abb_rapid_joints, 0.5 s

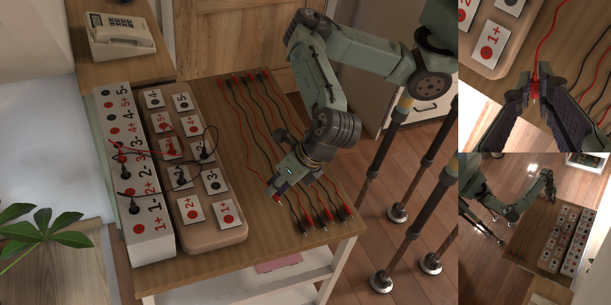R joints 21 109 -83 98 90 -103 -42, 730 201 105, 30 -22 -93, -86 -48 -17, 10. Torso joints 618. Base. Camera 1041 749 920, -23 -62 -75, -95 30 4
MoveAbsJ [21.2,109.1,-83.1,98.3,89.5,-102.7,-41.6], vmax, fine, tool0;
g_MoveTo 9.6;
Set_torso [617.5];
Set_base [0.0,0.0,0.0];

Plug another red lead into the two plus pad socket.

MoveAbsJ [24.5,114.3,-84.9,102.8,76.4,-97.5,-67.4], vmax, fine, tool0;
g_MoveTo 0.0;
Set_torso [618.4];
